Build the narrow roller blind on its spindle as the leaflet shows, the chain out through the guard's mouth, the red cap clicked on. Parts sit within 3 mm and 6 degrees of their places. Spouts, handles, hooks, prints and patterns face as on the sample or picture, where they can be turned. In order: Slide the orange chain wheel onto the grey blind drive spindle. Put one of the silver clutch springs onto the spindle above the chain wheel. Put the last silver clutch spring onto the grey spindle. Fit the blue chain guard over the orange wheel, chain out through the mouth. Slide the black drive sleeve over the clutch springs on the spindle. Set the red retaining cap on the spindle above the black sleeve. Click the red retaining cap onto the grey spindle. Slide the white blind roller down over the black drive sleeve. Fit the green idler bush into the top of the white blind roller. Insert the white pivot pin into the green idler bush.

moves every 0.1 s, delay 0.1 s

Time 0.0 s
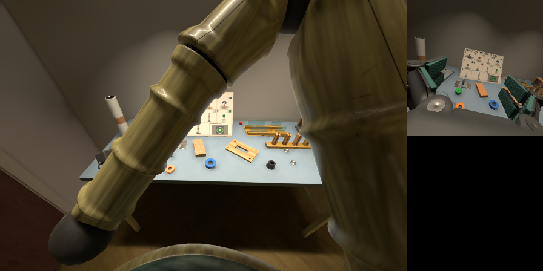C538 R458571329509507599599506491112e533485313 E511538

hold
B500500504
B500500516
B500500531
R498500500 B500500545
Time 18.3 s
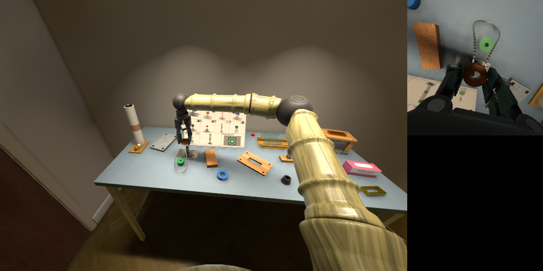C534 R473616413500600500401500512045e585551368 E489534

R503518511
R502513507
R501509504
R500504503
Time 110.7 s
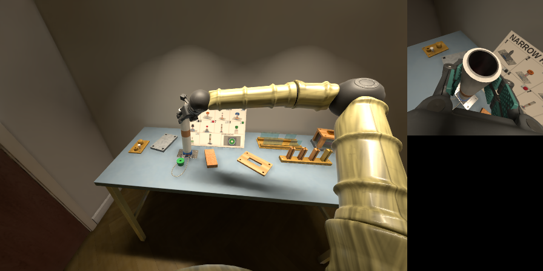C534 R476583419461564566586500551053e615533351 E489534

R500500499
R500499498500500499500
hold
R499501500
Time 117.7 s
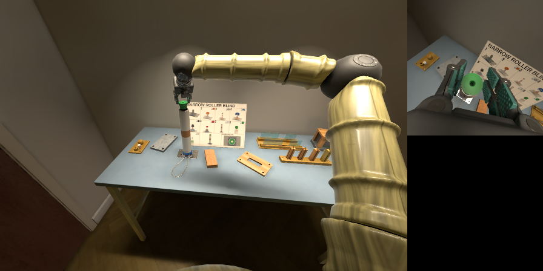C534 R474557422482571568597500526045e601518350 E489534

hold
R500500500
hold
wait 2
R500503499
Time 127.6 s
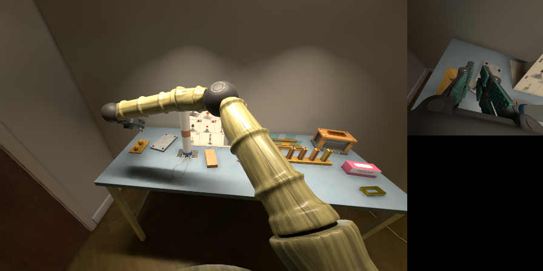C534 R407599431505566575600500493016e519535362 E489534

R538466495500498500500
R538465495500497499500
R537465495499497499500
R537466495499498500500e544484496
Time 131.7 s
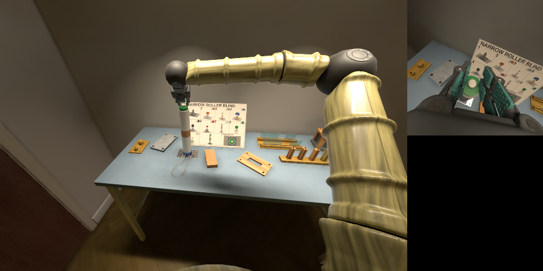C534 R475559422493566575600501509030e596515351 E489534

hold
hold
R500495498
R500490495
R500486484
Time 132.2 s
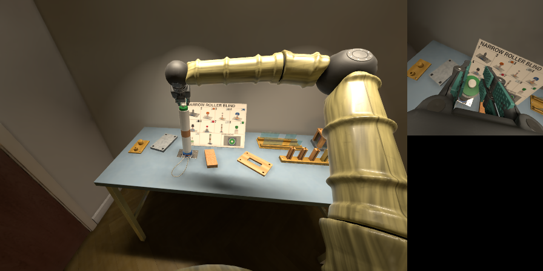C534 R475559421493566575600501509030e596515350 E489534

R500486473501500500540
R500488461501500500540
R500492453501501499540
R499496450501501499527e503488490
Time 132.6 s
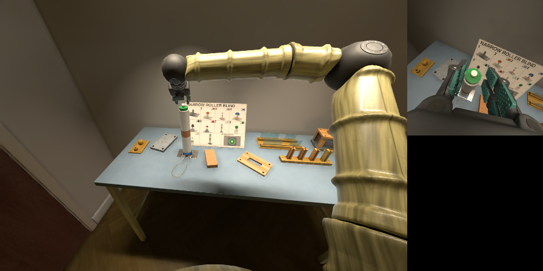C534 R475554413493565575600501509041e598510347 E489534

R499500453
R500502462
R500502472
R499502481
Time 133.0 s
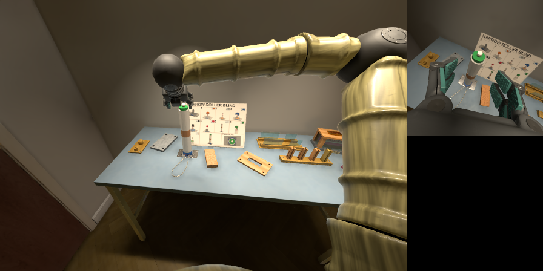C534 R476552390494564577600500508080e600505343 E489534

R499501489
R499501494
R500501497
hold
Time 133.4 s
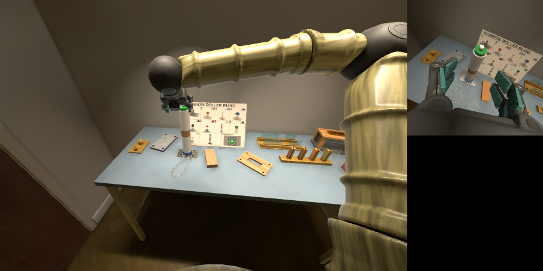C534 R476553385494564576600500508080e599504342 E489534

hold
hold
hold
hold
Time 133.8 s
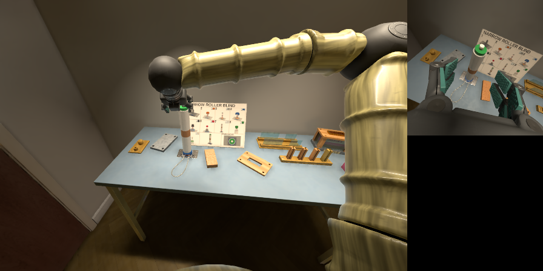C534 R476553384494565576600500508080e599504341 E489534

hold
hold
hold
hold
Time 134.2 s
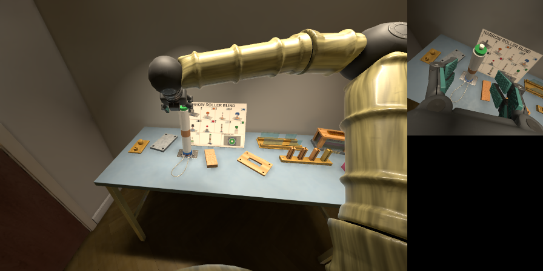C534 R476553384494565576600500508080e599504342 E489534

done
